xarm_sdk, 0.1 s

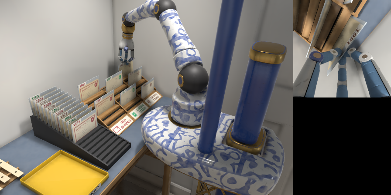R 574 -316 200, 10 0 -100, 100 0 10, 0, tips 0 -9 146, 6 4 146, -6 4 145. Base. Camera -192 815 704, 42 -77 -47, -87 -49 3
arm.set_servo_cartesian([574.1, -315.9, 200.3, 174.5, 0.0, 90.2])
arm.set_gripper_position(0)
arm.move_thumb(0.0, -9.4, 146.2)
arm.move_index(5.7, 4.1, 145.8)
arm.move_middle(-6.3, 4.2, 145.5)
base.move(0.0, 0.0, 0.0)

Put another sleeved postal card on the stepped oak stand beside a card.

arm.set_servo_cartesian([575.6, -315.8, 201.1, 174.5, 0.0, 90.2])
arm.set_gripper_position(34)
arm.move_thumb(0.0, -14.4, 146.2)
arm.move_index(11.7, 7.1, 145.8)
arm.move_middle(-12.3, 7.2, 145.5)
base.move(0.0, 0.2, 0.0)
